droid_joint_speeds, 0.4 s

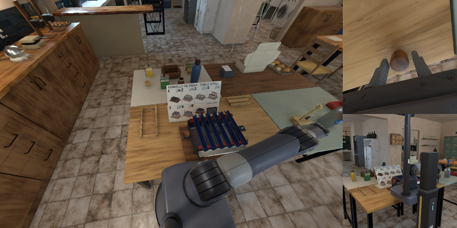R joints 77 86 20 0 74 -73, 208 -661 37, 0 0 -100, -7 -100 0, 49. Torso joints 534. Base. Head -8 52. Camera 15 140 793, 61 -8 -79, -14 -99 0

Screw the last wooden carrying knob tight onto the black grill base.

[0.00, 0.01, -0.02, 0.00, 0.01, 0.00, 0.92, 0.000, 0.000, 0.000, 0.000, 0.00, 0.00]
